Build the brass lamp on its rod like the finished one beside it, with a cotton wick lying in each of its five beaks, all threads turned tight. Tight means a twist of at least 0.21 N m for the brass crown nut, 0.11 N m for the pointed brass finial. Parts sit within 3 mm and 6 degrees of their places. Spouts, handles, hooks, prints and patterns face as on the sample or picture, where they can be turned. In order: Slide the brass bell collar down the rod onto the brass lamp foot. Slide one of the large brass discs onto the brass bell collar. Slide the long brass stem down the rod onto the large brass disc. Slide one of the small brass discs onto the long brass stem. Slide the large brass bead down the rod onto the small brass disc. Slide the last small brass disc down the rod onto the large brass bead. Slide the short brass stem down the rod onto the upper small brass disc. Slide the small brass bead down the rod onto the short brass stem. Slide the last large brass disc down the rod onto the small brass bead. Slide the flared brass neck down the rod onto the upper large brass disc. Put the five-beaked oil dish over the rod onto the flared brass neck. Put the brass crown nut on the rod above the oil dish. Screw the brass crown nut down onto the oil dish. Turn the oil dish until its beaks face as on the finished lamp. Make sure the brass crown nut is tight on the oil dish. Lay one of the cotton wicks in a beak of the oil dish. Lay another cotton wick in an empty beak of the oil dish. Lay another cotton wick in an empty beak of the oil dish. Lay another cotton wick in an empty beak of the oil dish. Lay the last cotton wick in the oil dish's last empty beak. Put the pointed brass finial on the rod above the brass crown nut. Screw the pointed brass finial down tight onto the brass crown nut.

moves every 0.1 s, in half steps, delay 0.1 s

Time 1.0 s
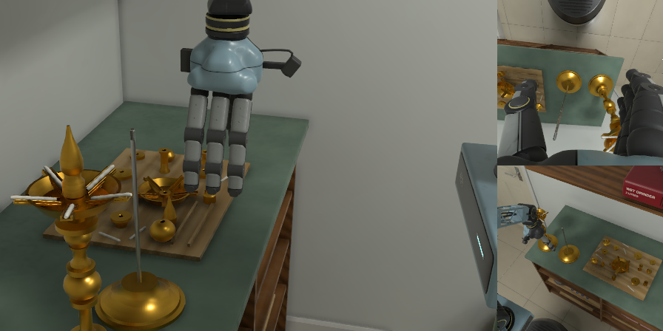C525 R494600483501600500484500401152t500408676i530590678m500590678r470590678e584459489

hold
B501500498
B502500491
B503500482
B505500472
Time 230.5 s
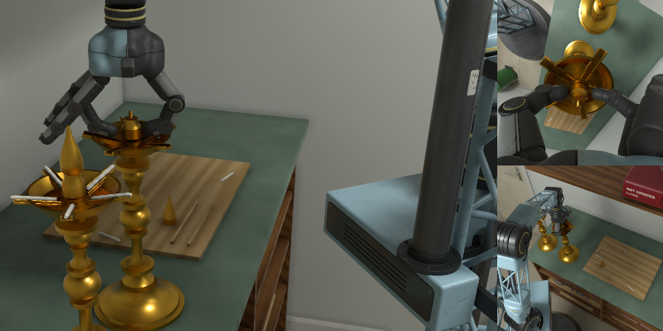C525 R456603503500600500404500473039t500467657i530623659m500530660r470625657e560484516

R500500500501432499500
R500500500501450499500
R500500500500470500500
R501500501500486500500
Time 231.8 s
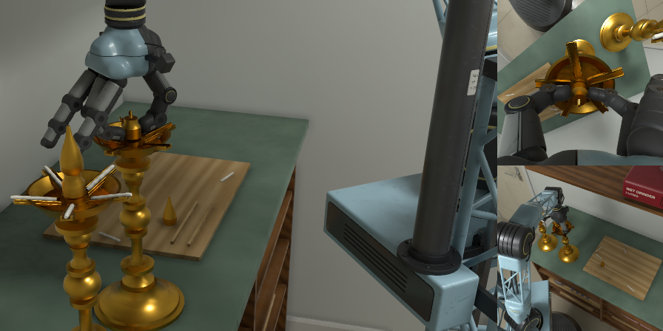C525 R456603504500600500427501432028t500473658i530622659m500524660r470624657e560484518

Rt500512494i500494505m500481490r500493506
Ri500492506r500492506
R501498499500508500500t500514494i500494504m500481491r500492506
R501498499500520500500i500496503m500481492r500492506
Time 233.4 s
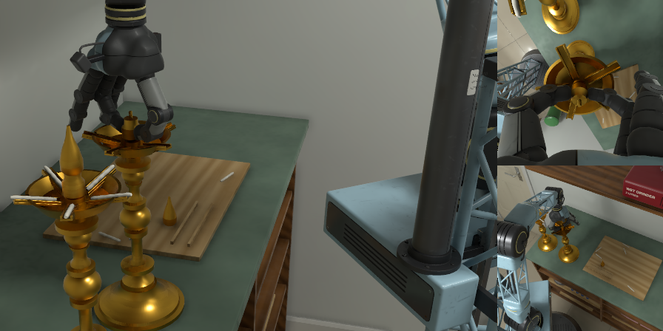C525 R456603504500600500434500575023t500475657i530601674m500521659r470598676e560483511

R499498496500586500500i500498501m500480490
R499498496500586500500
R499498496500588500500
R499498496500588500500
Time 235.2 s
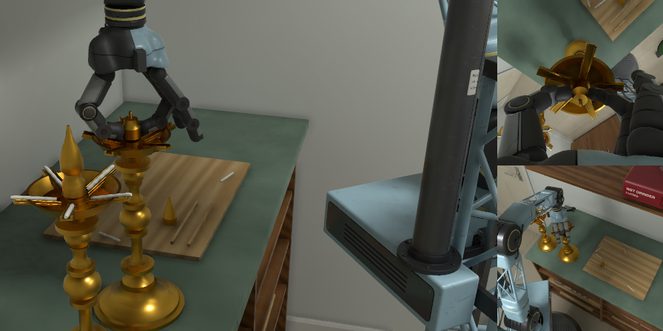C525 R456603504501600500589499546024t500476657i530598675m500523659r470598676e560483506

R499500499501486501500t500499500m500499500
R499500499501474501500t500499500m500499500
R500500500500454500500t500497500m500500499
R500500500500436500500t500493500i500507496m500505499r500508496
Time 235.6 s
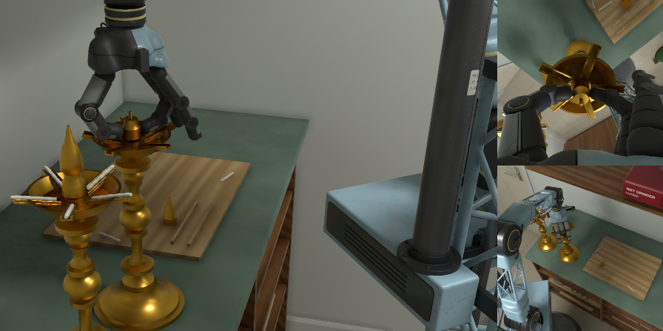C525 R456603503500600500581500559028t500474657i530599675m500525660r470598676e560483506

R499500501500424500500i500514491m500505499r500515491
R500500500500418500500i500515491m500505500r500515491
R500500500500416500500i500514490m500502501r500512492
R500500500500414500500i500513490m500500501r500510492
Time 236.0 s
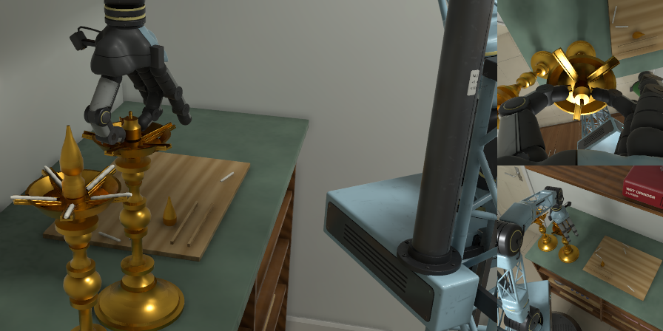C525 R456603503500600500544500590038t500469657i530611668m500530659r470610669e560483508

R501500501500414500500
R501500501500416500500i500506494r500505496
R501500501500416500500i500503497
R500498500500416500500e500502503
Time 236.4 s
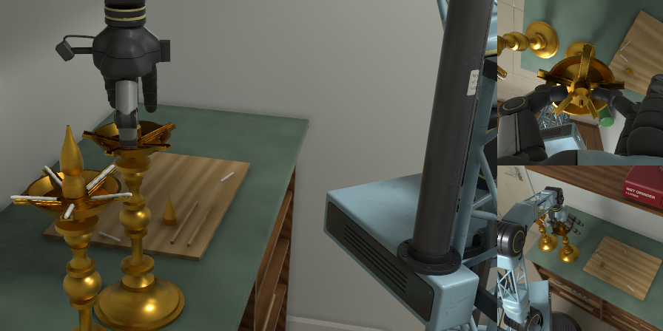C525 R456603503500600500474500597040t500467657i530623659m500530660r470617663e560483511

R501498499500416500500r500505496
R501498499500414500500r500504496
R501500501500414500500
R500500503500416500500r500504496
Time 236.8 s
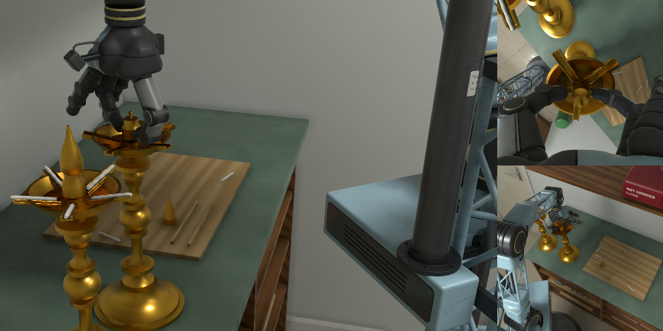C525 R456603503500600500422500563040t500467657i530625657m500530660r470621660e560484512

R500500500500416500500
R501500499500416500500
R501500501500416500500
R501500501500414500500
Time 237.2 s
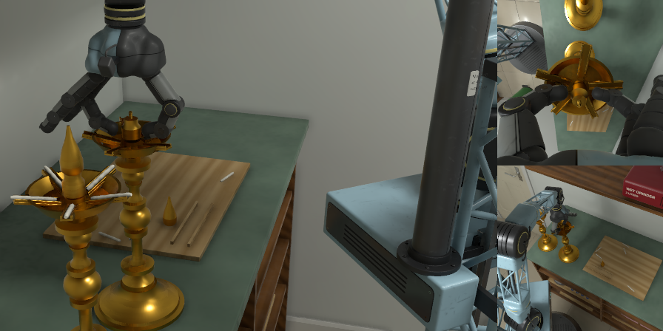C525 R456603503500600500401500513040t500467657i530625657m500530660r470621660e560484514

R500500500501416501500
R500500500501422501500
R500498500501434499500
R500498500501452499500r500505496
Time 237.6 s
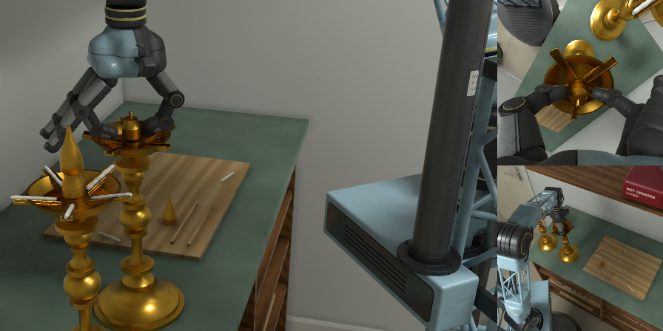C525 R456603503500600500412500453040t500467657i530625657m500530660r470621660e560484516

R500500500500470500500
R501500499500486500500r500503497
R501500501500496500500
hold
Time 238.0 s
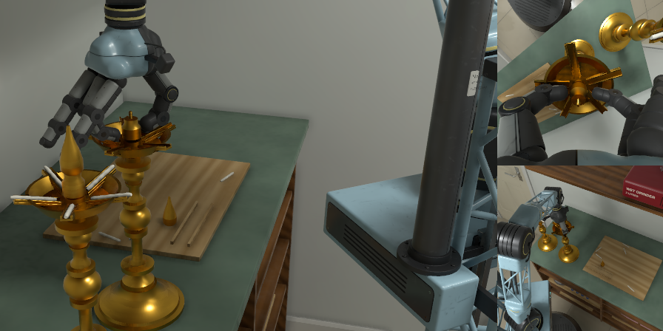C525 R456603503500600501427500432040t500467657i530625657m500530660r470625657e560484518

hold
Rt500503501m500497500
Rt500506501m500494500
Rt500509500m500491500
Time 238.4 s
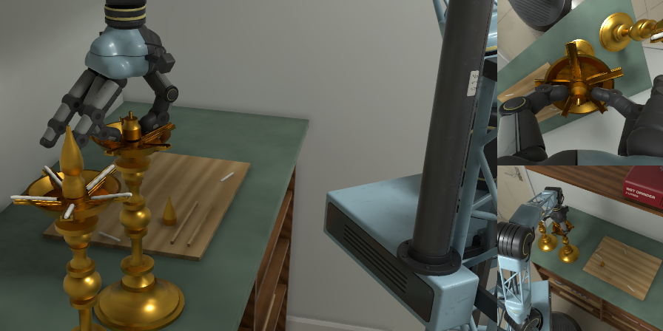C525 R456603503500600500427500432035t500469658i530625657m500528660r470625657e560484518

Rt500511500m500490500
Rt500500498i500499501m500497498r500498502
Rt500504496i500494505m500492494r500493506
Rt500509493i500493506m500484489
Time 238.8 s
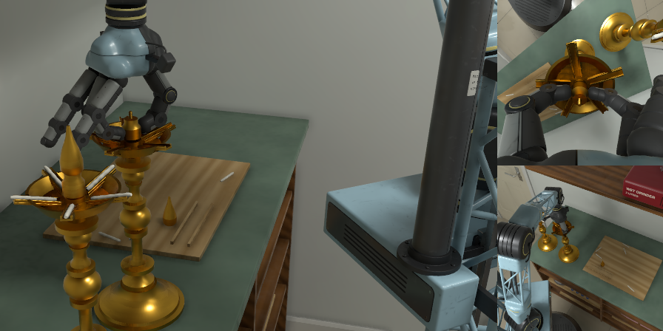C525 R456603503500600500427500432026t500473658i530623658m500522659r470623658e560484518

Rt500512494i500492506m500482490r500492506
R500498500500502500500t500514494i500492506m500481491r500492506
R500496500500514500500i500492506m500481491r500492506
R500496500500530500500t500514494i500492505r500492505
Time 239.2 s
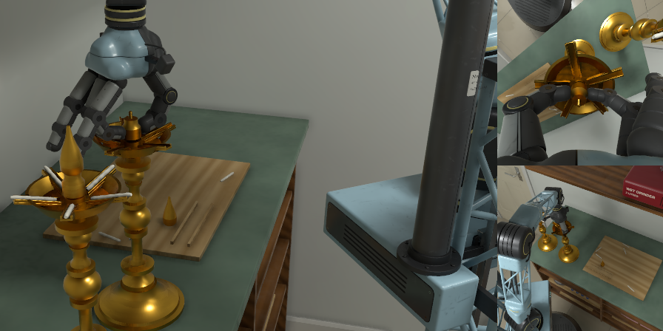C525 R456603503500600500424500435023t500474657i530614666m500521658r470613666e560484517

R500498497500548500500i500492505m500480491r500492505
R500498497500564500500i500492505r500492505
R499498499500578500500i500492505r500492505
R500498497500584500500i500492505m500480490r500492505
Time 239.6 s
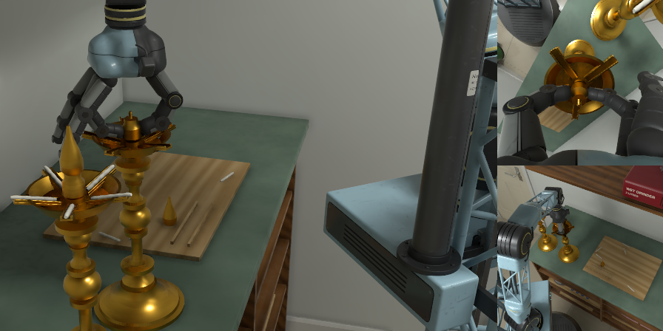C525 R456603503500600500403500474023t500474657i530604672m500521659r470604672e560484516

R501498499500586500500i500492504r500493503
R501498499500588500500
R500498497500588500500
R500498497500586500500i500497501r500498501
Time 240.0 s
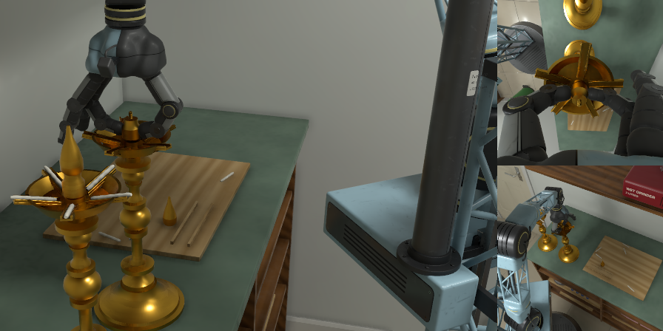C525 R456603504500600500407500537023t500474657i530596676m500521659r470596675e560484513

R500498497500586500500
R500498497500586500500
R500498497500586500500
R500498494500586500500
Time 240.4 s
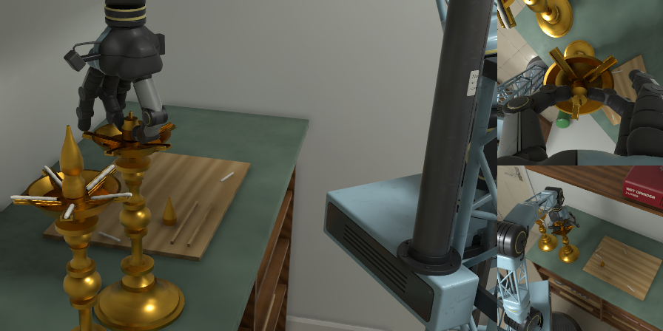C525 R456603504500600501440500580023t500475657i530594676m500521659r470595676e560484512

R499498496499588501500
R499498496499588501500
R499498496499586499500
R499498496499586499500
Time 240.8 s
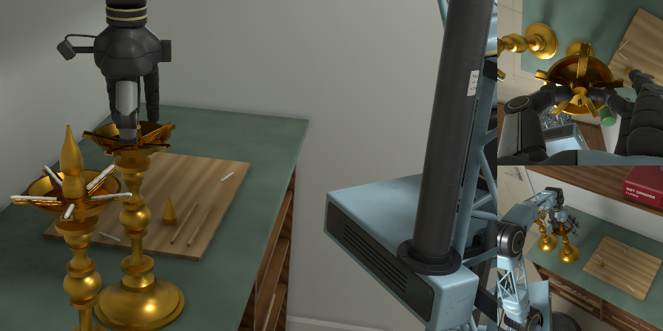C525 R456603504500600500508500600023t500475657i530594676m500522659r470595676e560484509

R499498496500586500500
R499498496500586500500
R499498496500584500500
R499498496499578501500
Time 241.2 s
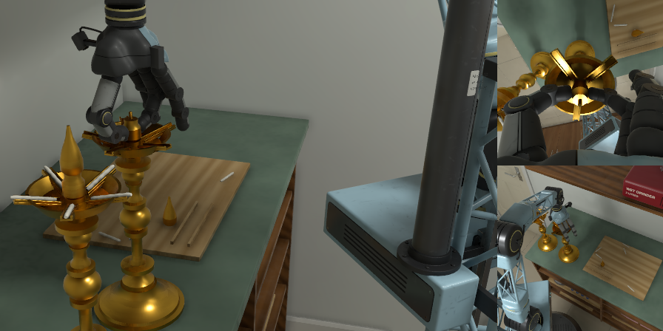C525 R456603504501600500559499581023t500475657i530594676m500522659r470595676e560483507

R499498496499566501500
R497498497500548500500
R499498496500528500500
hold
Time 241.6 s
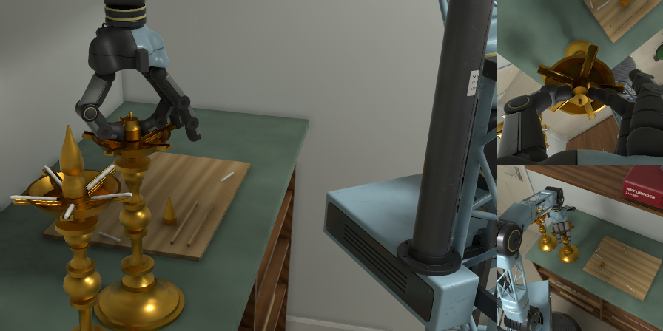C525 R456603504501600500588499547023t500476657i530594676m500522659r470595676e560483506

hold
Rt500509495m500483492
Rt500504498m500493497
R497498497500498500500t500499500m500499500
R497498497500494500500m500499500
R499500499500486500500t500499500m500499500
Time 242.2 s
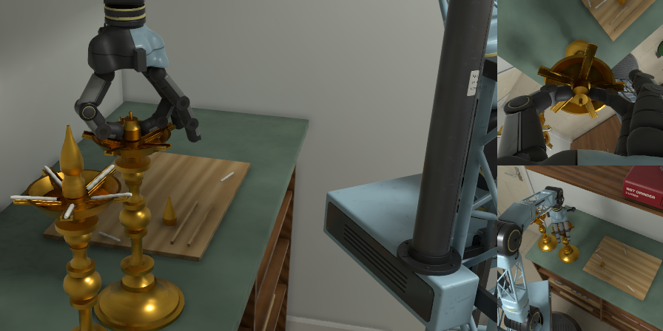C525 R456603503501600500588499548027t500475658i530594676m500525660r470595676e560484506

R501500499500474500500t500498500m500499499
R500500500500454500500t500497500m500500499
R500500500500436500500t500493500i500509496m500505499r500508496
R500500500500424500500i500519490m500506499r500517491
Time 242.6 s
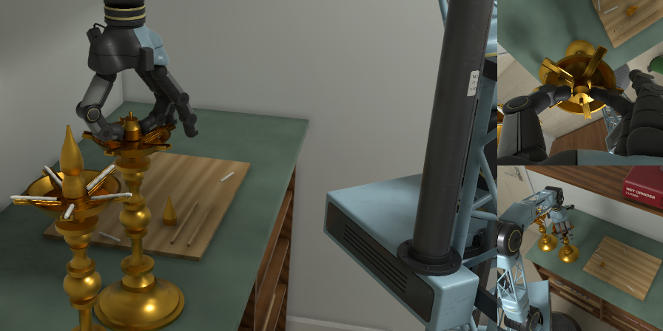C525 R456603503500600500573500568030t500473657i530594676m500526660r470595676e560483506

R500500500500418500500i500520489r500520488
R500500500500416500500i500516489m500502500r500516489
R500500500500414500500i500512491m500500501r500514490
R501500501500414500500i500509492r500510492
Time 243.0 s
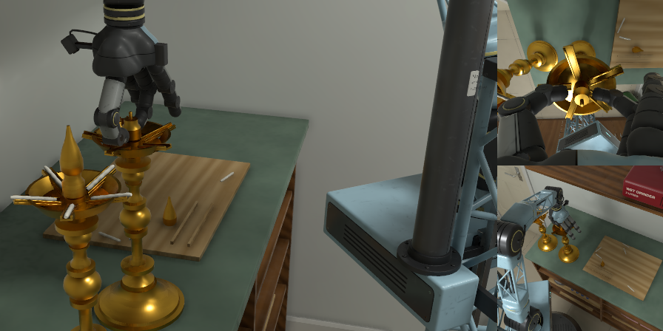C525 R456603503500600500521500598040t500468657i530616664m500531659r470616664e560484508

R503500500500416500500i500507494e501498501
R503500500500416500500m500499500r500503497
R501500499500416500500i500505496
R500500503500416500500
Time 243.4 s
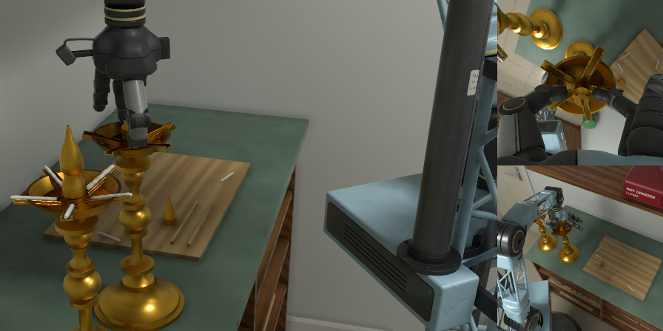C525 R456603503500600500452500588040t500467657i530622660m500530660r470624657e560483510

R499500501500414500500i500503497
R500498500500414500500
R500498500500416500500
R501500501500416500500
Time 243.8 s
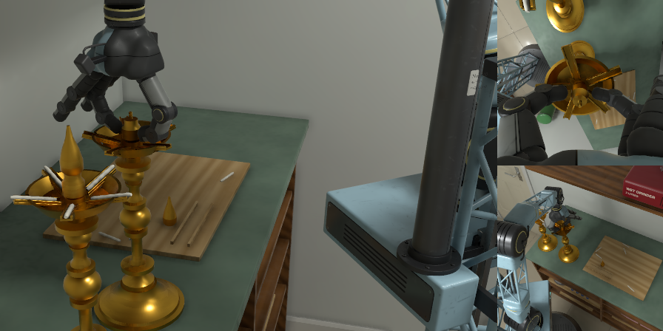C525 R456603503500600500410500543040t500467657i530625657m500530660r470624657e560484513

R501500499500416500500
R501500499500416500500
R500498500500414500500
R500500503500416500500
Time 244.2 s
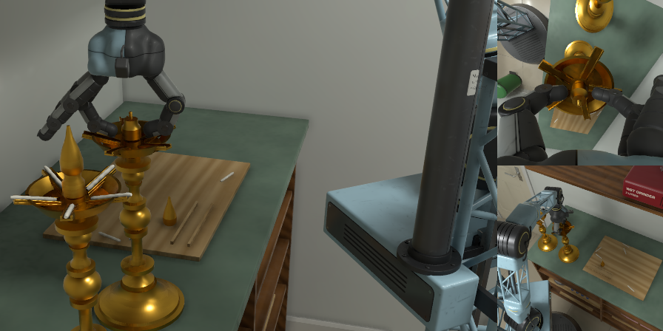C525 R456603503500600500402500481040t500467657i530625657m500530660r470624657e560484515

R501500501500422500500
R501500499500434500500
R500500500500452500500
R499500501500470500500
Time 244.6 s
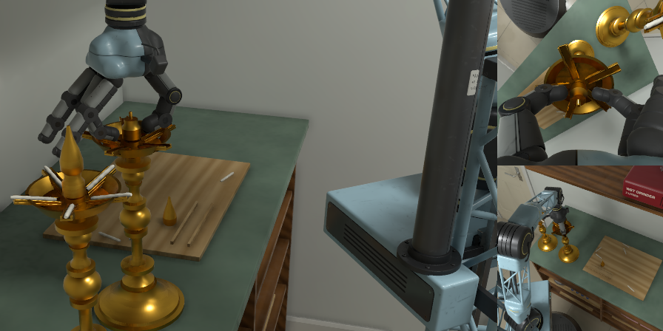C525 R456603503500600500421500439040t500467657i530625657m500530660r470624657e560484517

R500500500500486500500
hold
hold
hold
Rt500503500m500497500
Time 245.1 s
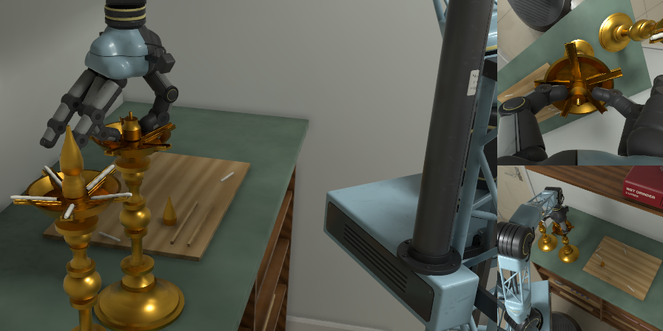C525 R456603503500600500427500432040t500467657i530625657m500530660r470624657e560484518

Rt500506500m500494500
Rt500509500m500491500
Rt500511500m500490500
Rt500500499i500498502m500497498r500499501
Rt500503497i500493506m500492495r500496504
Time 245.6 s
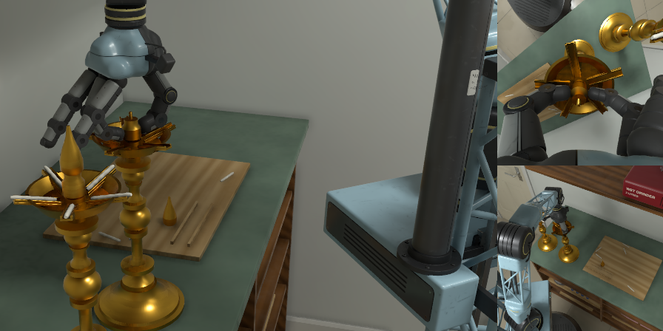C525 R456603503500600500426500432026t500474658i530625657m500523661r470624657e560484518

Rt500508494m500484489r500493506
Rt500512494i500492506m500482490r500492506
R500498500500502500500t500515494i500492506m500480490r500492506
R500498500500512500500i500492506r500492506
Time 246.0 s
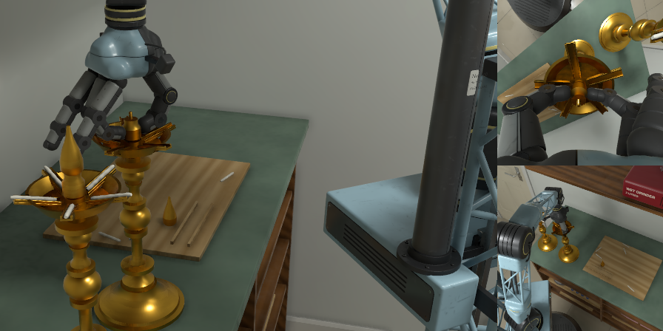C525 R456603503500600500426500432024t500473657i530618662m500521658r470618662e560484518

R500498500500528500500i500492505r500492505
R500498500500550500500i500492505r500492505
R500498500500566500500i500492505r500492505
R500498500500578500500i500492505r500492505
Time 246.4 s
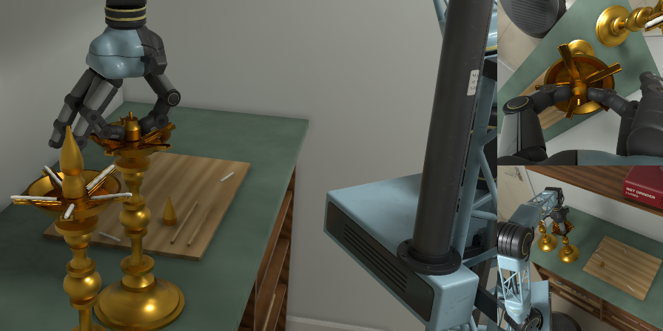C525 R456603503500600500411500454023t500474657i530607670m500521659r470608669e560484516

R501498499500584500500i500492505r500492505
R500498497500586500500i500494503r500491504
R500498497500586500500
R500498497500586500500
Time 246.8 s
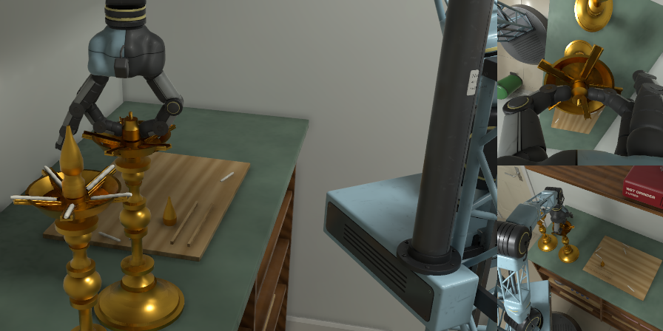C525 R456603503500600500401500514023t500474657i530598675m500521659r470597675e560484514

R500498497500586500500i500497501r500498501
R500498497500584500500
R500498497500584500500
R500498497500586500500
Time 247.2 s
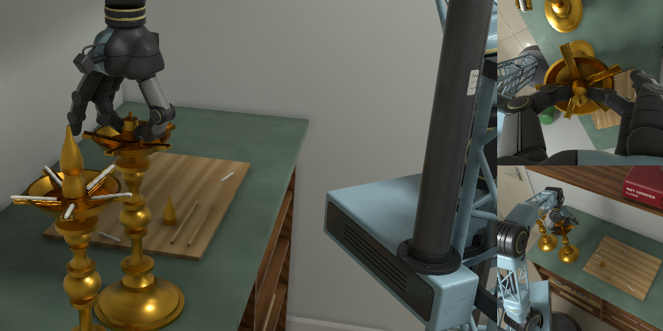C525 R456603504500600500429500570023t500475657i530595676m500521659r470595676e560483512

R500498497500586500500
R500498497500586500500
R500498497500586500500
R499498496500586500500
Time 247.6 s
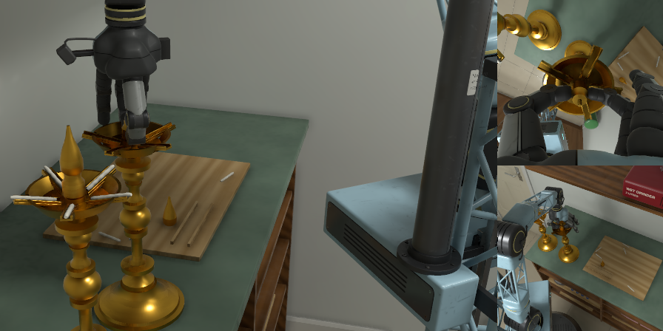C525 R456603504500600500485500599023t500475657i530595676m500522659r470594676e560483509

R499498496500586500500
R499498496499586501500
R499498496499586501500
R499498496500582500500
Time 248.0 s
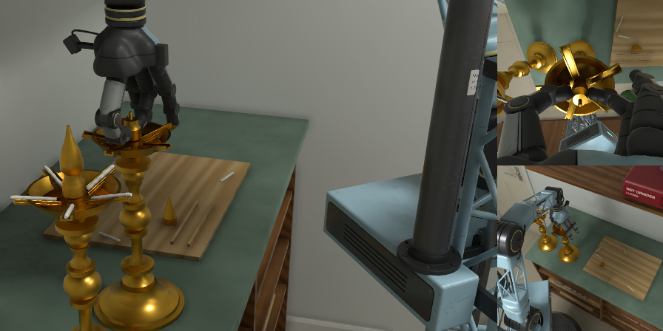C525 R456603504500600500547500588023t500475657i530595676m500522659r470594676e561483507

R499498496500576500500
R499498496500564500500
R499498496500546500500
R499498496500528500500
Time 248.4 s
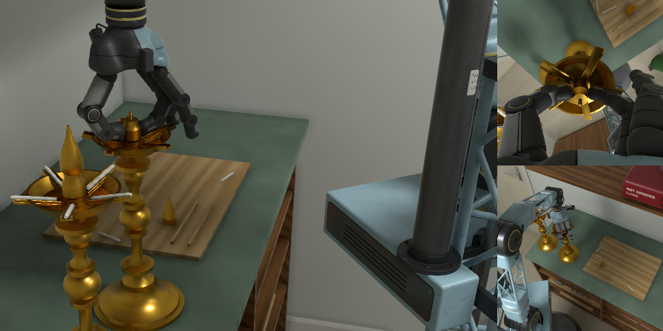C525 R456603504500600500585499553023t500476657i530595676m500522659r470594676e560483506

hold
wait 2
Rt500507497m500487495
Rt500501500m500498500
R499498496500496500500t500499500m500499500
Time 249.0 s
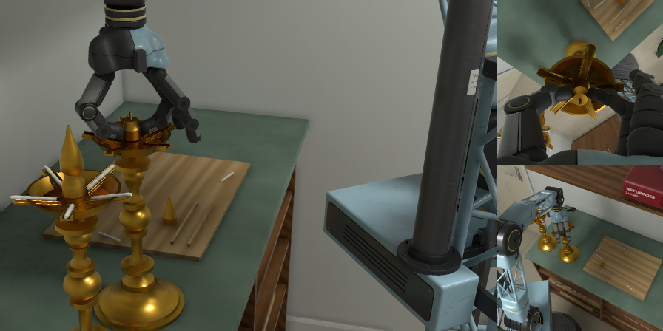C525 R456603504500600500589499546024t500476658i530595676m500523660r470594676e560483506

R500500497500494500500m500500499
R499500499500484500500t500499499m500499499
R500500500500472500500t500498499m500499499
R500500500500454500500t500495500m500502499
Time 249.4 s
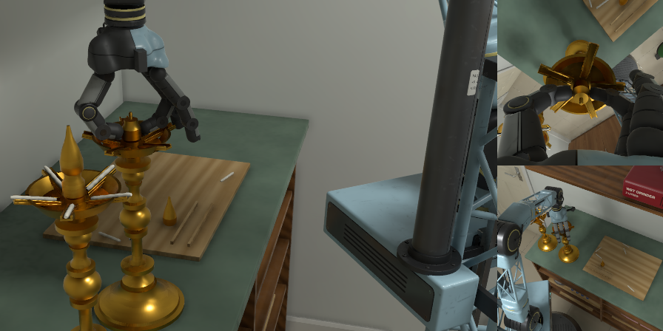C525 R456603503500600500585499553028t500474657i530595676m500526660r470594676e560483506

R500500500500438500500t500494500i500514492m500505499r500514493
R500500500500424500500t500495501i500517491r500520489
R500500503500418500500i500517490m500504500r500522486
R501500501500414500500i500515490m500501501r500516489
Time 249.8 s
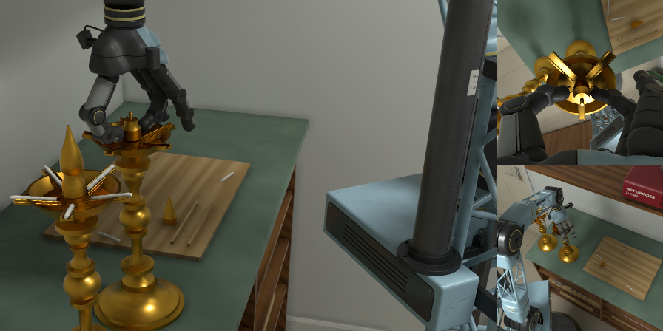C525 R456603503500600500551500586038t500469657i530608669m500530659r470609669e560483508

R500500500500414500500i500513490r500512491
R500500500500416500500i500510492r500507494
R500498500500416500500
R503498500500414500500r500502498e501500501
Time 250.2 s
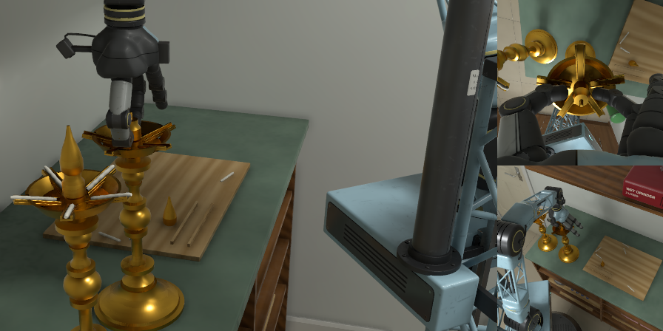C525 R456603503500600500498500600039t500468658i530622660m500531660r470623659e560483510

R501500499500414500500i500502499
R501500499500416500500
R501500501500416500500
R501500501500416500500
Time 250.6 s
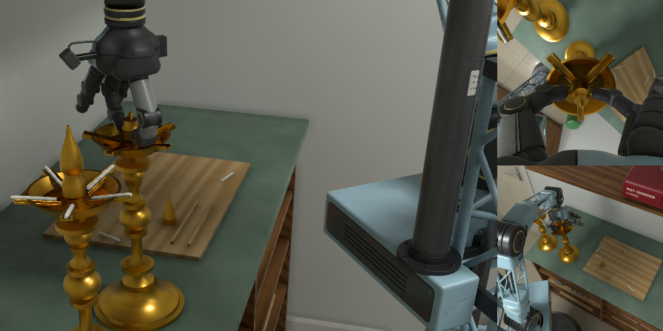C525 R456603503500600500433500574039t500468658i530625657m500531660r470625657e560483511

R500498500500416500500i500501499
R500498500500414500500
R501500501500414500500
R501500501500416500500
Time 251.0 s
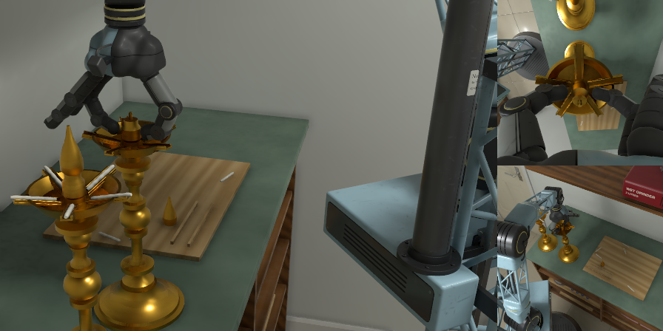C525 R456603503500600500402500520039t500468658i530623658m500531660r470625657e560484514

R500500500500416500500
R500500500500418500500
R500500500500422500500
R500500500500432500500
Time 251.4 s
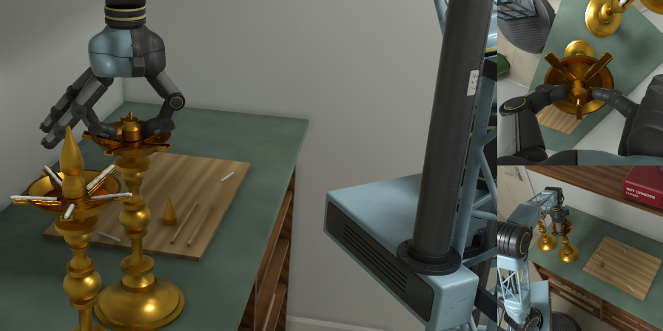C525 R456603503500600500409500459039t500468658i530623658m500531660r470625657e560484516

R500500500500450500500
R501500501500470500500
R501500501500486500500
hold
